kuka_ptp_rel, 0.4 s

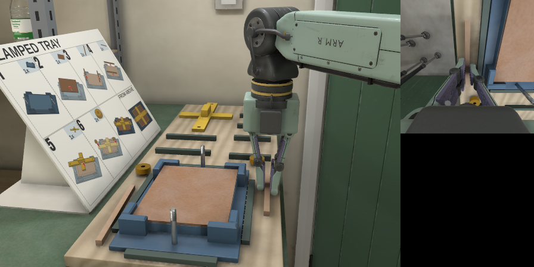R joints -51 106 78 120 70 92 40, 618 -87 37, 0 0 -100, 93 -36 0, 8. Torso joints 585. Base. Camera 839 457 326, -18 -93 -33, -98 20 -2

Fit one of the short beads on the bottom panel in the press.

PTP_REL {A1 -0.06, A2 0.78, A3 -1.22, A4 -0.83, A5 -1.23, A6 0.88, A7 -0.06}
GRIP(0.0)
